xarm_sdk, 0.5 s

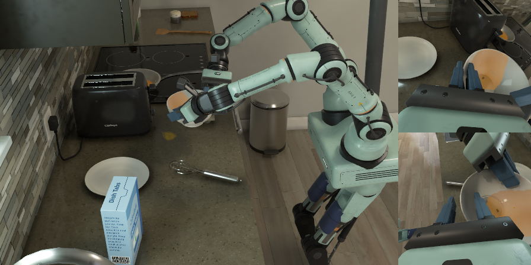R 460 108 164, 15 77 -62, 99 -9 13, 45. L 586 145 164, 61 -57 -55, -61 -78 14, 13. Camera 556 1459 924, -3 -85 -53, -100 5 -2
right.set_servo_cartesian([460.2, 107.9, 163.9, 167.8, -50.3, 94.4])
right.set_gripper_position(403)
left.set_servo_cartesian([585.8, 144.5, 164.2, 166.2, -55.5, -26.6])
left.set_gripper_position(117)

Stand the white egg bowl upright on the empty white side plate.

right.set_servo_cartesian([434.3, 55.3, 214.3, 167.8, -50.4, 94.5])
right.set_gripper_position(738)
left.set_servo_cartesian([585.0, 144.1, 165.7, 165.4, -55.4, -25.9])
left.set_gripper_position(0)
